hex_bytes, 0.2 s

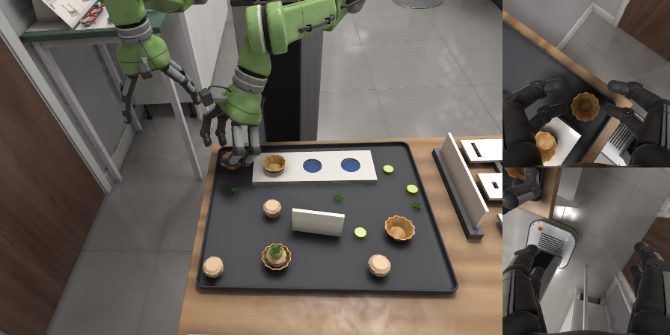R -234 427 593, 0 100 0, -95 0 -31, 126, tips 18 -74 147, 18 74 147, -18 74 147, -18 -74 147. L -106 485 486, -42 87 -26, -52 0 85, 52, tips 18 34 133, 18 -34 134, -18 -34 133, -18 34 133. Base. Camera 1413, -7 73 67, 100 10 0

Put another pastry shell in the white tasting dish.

8008008008008008000008008008008008008008008008008008008007B6802883800800800968800800800800800800800800800800800800800800800
